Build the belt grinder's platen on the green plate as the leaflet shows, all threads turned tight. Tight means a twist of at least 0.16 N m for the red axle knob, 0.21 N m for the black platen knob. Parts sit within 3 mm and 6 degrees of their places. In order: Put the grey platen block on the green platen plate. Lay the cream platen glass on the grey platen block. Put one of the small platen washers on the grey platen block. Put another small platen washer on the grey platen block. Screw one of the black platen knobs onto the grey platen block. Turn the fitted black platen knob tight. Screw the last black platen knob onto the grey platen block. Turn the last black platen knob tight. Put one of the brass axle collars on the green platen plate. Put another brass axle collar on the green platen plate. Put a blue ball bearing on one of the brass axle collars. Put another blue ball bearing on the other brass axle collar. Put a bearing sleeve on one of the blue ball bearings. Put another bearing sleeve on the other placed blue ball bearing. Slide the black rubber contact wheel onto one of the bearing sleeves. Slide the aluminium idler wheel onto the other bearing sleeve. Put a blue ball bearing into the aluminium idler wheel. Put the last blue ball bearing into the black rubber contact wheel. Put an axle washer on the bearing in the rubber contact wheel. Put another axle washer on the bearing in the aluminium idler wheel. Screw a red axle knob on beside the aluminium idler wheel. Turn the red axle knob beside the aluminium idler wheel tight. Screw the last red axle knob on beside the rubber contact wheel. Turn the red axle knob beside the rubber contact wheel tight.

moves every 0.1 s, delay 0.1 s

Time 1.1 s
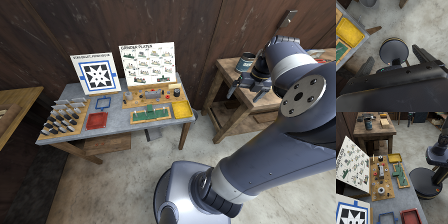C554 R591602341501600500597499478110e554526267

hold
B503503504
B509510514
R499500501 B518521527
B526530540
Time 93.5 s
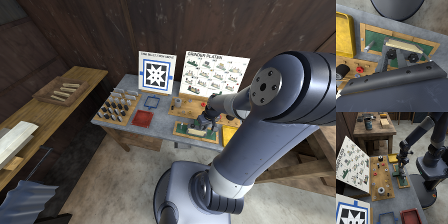C554 R556654329500600500403500476026e549528278

hold
R501501499500501500500
hold
hold
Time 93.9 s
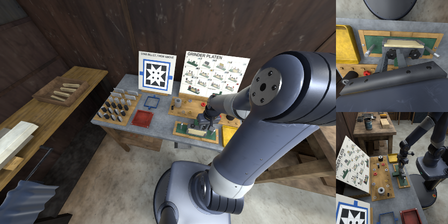C554 R556654329500600501401500490026e549528278

R501500500500500500500
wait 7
R500500500500500500510
R500500500500500500509
hold
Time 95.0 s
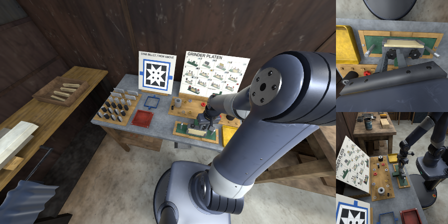C554 R556654329500600500401500490027e549528278

hold
hold
R501500499500485500500
R501500498500462500500
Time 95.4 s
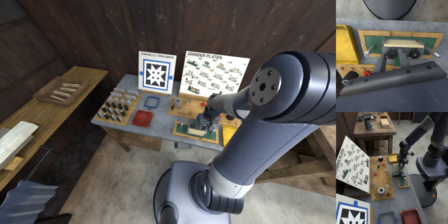C554 R556654329500600500401500486035e549528278

R501501498500450500500
R501500499500446500500
R500500500500445500500
R500500500500446500500
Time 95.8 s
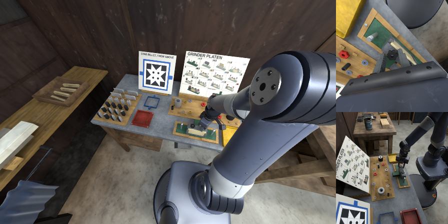C554 R556654329500600500437500423035e549528278

R500500500500444500500
R501499500500445500500
R501499499500446500500
R500500499500446500500
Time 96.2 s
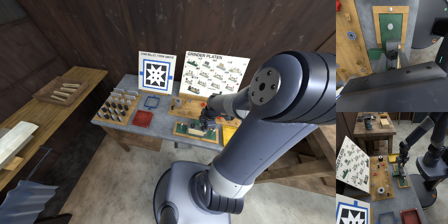C554 R556654329501600500516500401035e549528279

R500500499500445500500
R500500500500446500500
R501500500500445500500
R500500500500446500500
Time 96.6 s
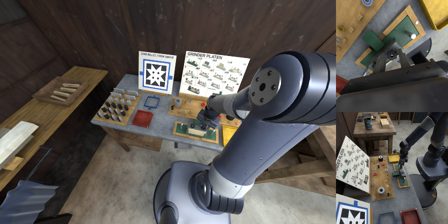C554 R556654329501600500584500446035e549528278

R500499499500445500500
R500499499500445500500
R501500499500445500500
R501500500500446500500
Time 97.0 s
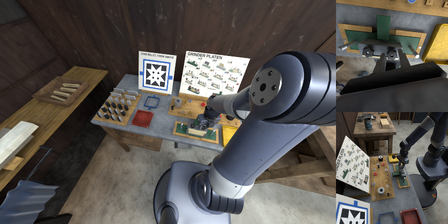C554 R556654329500600501597499526035e549528278

R500500500500445500500
R500500499500446500500
R500500499500446500500
R500499500500445500500
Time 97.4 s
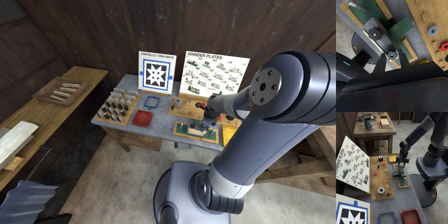C554 R556655329500600501546499589035e549528278

R500499500500444499500
R501500499500446499500
R501500499500453500500
R500500500500464500500
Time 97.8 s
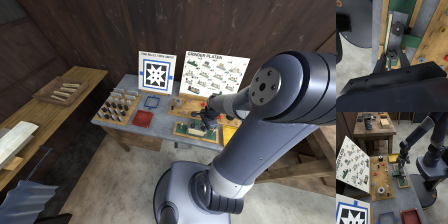C554 R556654329501600500458500591035e549528278

R500499500500478500500
hold
hold
R500500499500500500485
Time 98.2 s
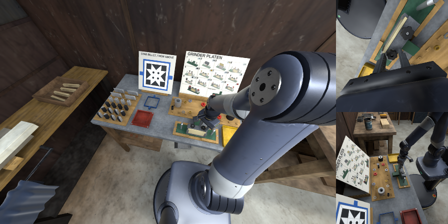C554 R556654329501600500441500581035e549528278

hold
hold
R501500500
hold
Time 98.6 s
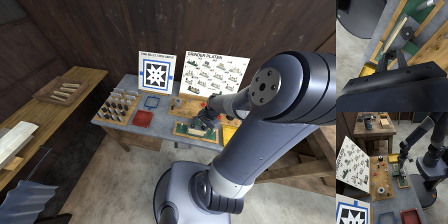C554 R556654329501600500441500581027e549528278

R501500500500515500492
R501500500500537500500
R501500500500551500500
R501500500500554500500
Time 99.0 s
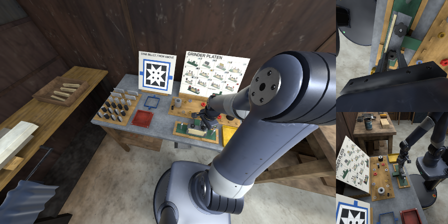C554 R556654329500600500473500596026e549528278

R501500500500555500500
R501500499500556500500
R501500499500556500500
R501500499500555500500
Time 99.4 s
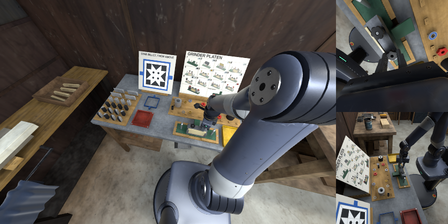C554 R556654329500600500562500578026e549528278

R501500499500555500500
R501500499500555500500
R501500499500555500500
R501500499500555500500
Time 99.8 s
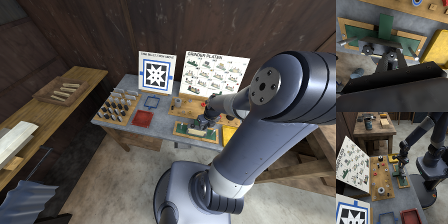C554 R556654329500600500600500506026e549528279

R500500499500555500500
R500500499500554500500
R500500499500556500500
R500500499500554500500
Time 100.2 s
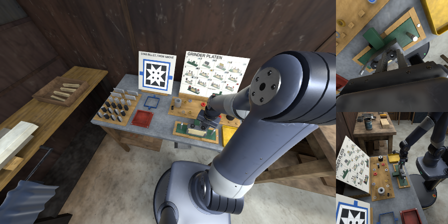C554 R556655329500600500570500429026e549528278

R500500499500554500500
R500500499500554500500
R500500499500555500500
R500500499500555500500
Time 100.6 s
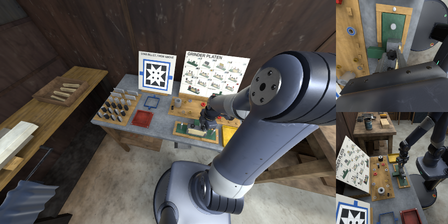C554 R556655329500600501506501400026e549528278

R500500499500555500500
R500500500500554500500
R500500500500555500500
R500500500500554500500
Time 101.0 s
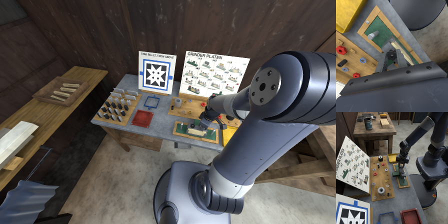C554 R556655329501600501423501436026e549528278

R500500500500549501500
R500500500500537501500
R500500500500522500500
R500500500500509500500
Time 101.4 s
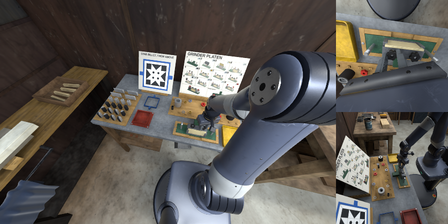C554 R556655329501600500401501485026e549528278

hold
hold
R500500500500500500510
R500500500500500501509
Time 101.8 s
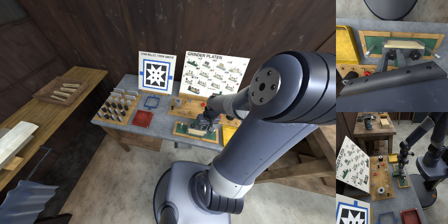C554 R556655329501600500401501489026e549528279

hold
hold
R501499499500494500500
R501499499500474500500
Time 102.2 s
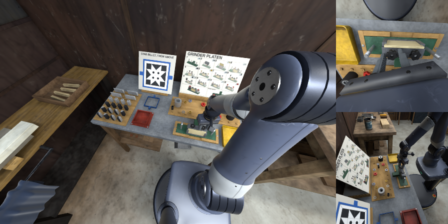C554 R556655329500600500401500486035e549528278

R500500500500455500500
R500500500500447500500
R500500500500445500500
R500499499500446500500
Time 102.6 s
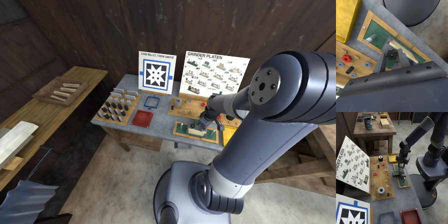C554 R556655329500600500437500422035e549528279

R500499499500445500500
R501500499500446500500
R501500500500446500500
R500500500500445500500
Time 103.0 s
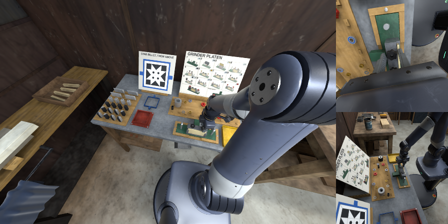C554 R556655329501600500505500400035e549528279

R500500500500445500500
R501500499500445500500
R501499499500445500500
R500499500500445500500
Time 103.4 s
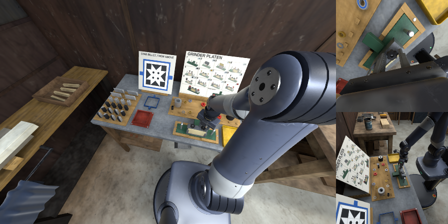C554 R556655329501600500578500437035e549528279

R500500500500444500500
R500500499500446500500
R501500499500445500500
R501500500500445500500
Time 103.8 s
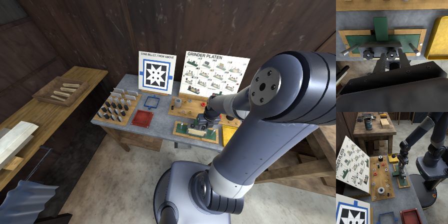C554 R556655329500600501599499516035e549528278

R500500500500446500500
R500499499500445500500
R500499499500445500500
R500500500500446500500
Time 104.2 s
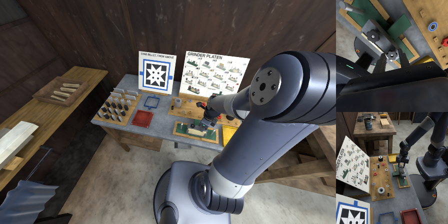C554 R556655329500600501553500585035e549528278

R500500500500446499500
R501500499500445499500
R501499499500448500500
R501499500500459500500
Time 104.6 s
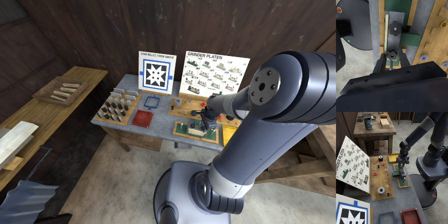C554 R556655329501600500466500594035e549528279

R500500500500470500500
R500500500500485500500
hold
hold
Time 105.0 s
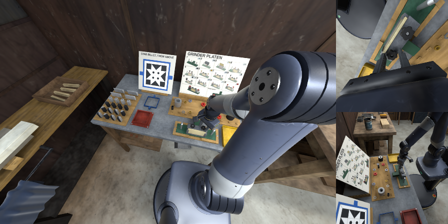C554 R556655329501600500441500581035e549528279

R500500499500500500485
hold
hold
hold
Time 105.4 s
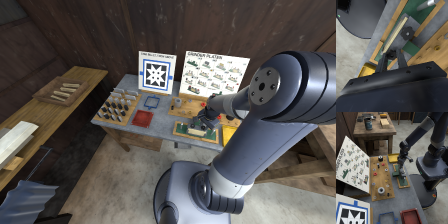C554 R556655329501600500441500580027e549528279

R501499500500505500500
R501499500500526500492
R501499500501545500500
R501499500501553500500
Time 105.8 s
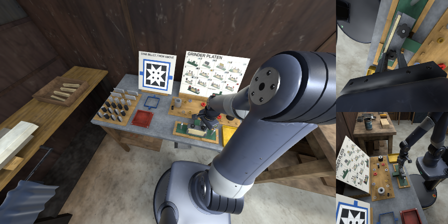C554 R556655329501600500464500593026e549528279

R501500500500554500500
R501499499500555500500
R501499499501555500500
R501499499500554500500
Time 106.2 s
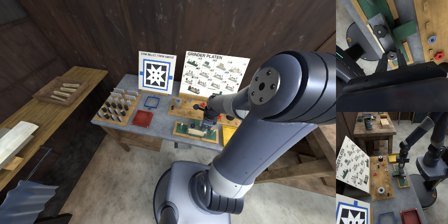C554 R556655329500600500554500584026e549528279

R501499499500554500500
R501499499500555500500
R501499499500554500500
R500499499500555500500
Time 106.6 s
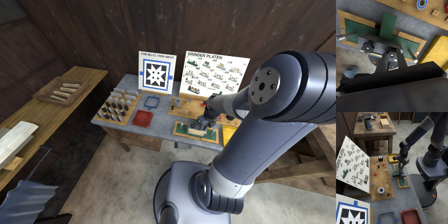C554 R556655329500600500596500527026e549528279

R500499499500555500500
R500500499500555500500
R500500499500555500500
R500500499500555500500
